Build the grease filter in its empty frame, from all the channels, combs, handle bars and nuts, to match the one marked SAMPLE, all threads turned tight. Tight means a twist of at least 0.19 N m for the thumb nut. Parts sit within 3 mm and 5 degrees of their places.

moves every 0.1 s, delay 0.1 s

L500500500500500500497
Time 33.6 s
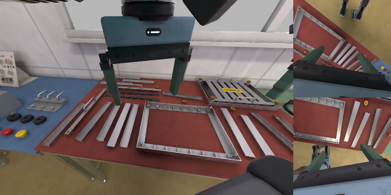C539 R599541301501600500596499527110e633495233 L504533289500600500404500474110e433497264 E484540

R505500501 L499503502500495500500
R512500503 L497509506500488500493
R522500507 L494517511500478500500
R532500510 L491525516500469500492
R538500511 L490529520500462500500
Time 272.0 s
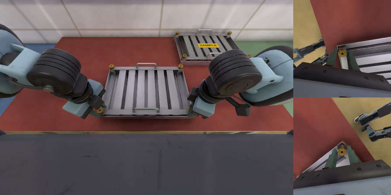C560 R549593287502600502464503407031e624551277 L457592287500600501531499595032e384514276 E500560

R500500500500499500500 L500500500
R500500500500500500484 L500500500500500500484
R500500500 L500500500
hold
hold
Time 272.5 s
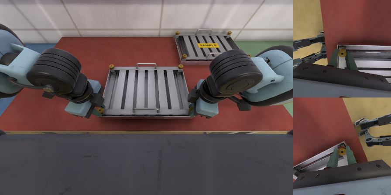C560 R549593287501600502474502403024e624551277 L457592287500600501521499598024e384514276 E500560

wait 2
R500500500500523499500 L500500500500523500500e501499500
R500500500500546499500 L500500500500546500500
R500500500500555499500e500500501 L500500500500555500500
R500500500499555499500 L500500500500555500500
R500500500499556499500 L500500500500555500500e499502500
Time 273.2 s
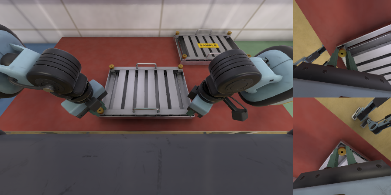C560 R549593287502600501428502431024e624551277 L457592287500600501568499573023e384515276 E500560

R500500500499556499500 L501500500500556499500
R500500500499555499500 L501500500500556499500e500503500
R500500500499555499500 L501500500500555499500
R500500499499556499500e500498501 L501500500500555499500e498502501
R499500499499556499500 L501500500500556499500
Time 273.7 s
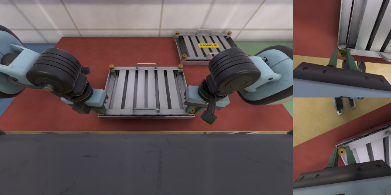C560 R549593287501600499404501527024e624552277 L457592286500600500598500479023e383517276 E500560

R499500499498555499500 L502500500500556499500e500503501
R499500499498555499500 L502500500500555499500
R499500500498555499500 L502500500500555499500e500502501
R499500500498555499500 L502500500499556499500
R499499500499556500500 L502500499499556499500e499503501
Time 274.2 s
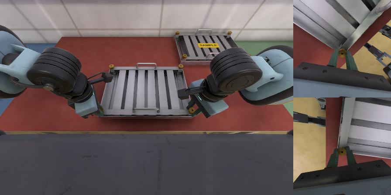C560 R549593286500600498474501596024e624552276 L457592287499600500532500405023e383518276 E500560

R499499500499556500500 L502500499499555499500
R499499500498555500500 L502500499499556499500e499502501
R499499500498555500500 L502500499499556499500
R499500500499555500500 L501500499499555499500e499502500
R499500501499556500500 L501500499499555499500
